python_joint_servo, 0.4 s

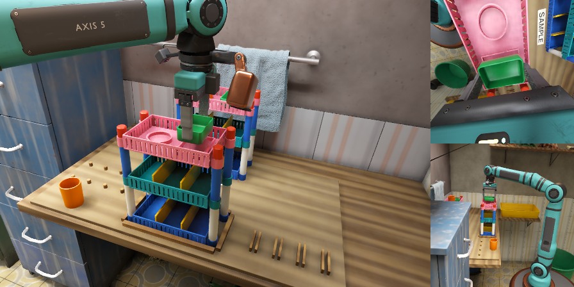R joints 20 -6 91 0 95 54, 560 -186 302, 0 0 -100, 97 26 0, 84. Camera 111 -514 563, 75 46 -48, 55 -84 5
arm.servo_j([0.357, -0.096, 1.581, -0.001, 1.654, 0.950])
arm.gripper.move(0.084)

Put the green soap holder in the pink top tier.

arm.servo_j([0.359, -0.102, 1.614, -0.002, 1.627, 0.961])
arm.gripper.move(0.074)
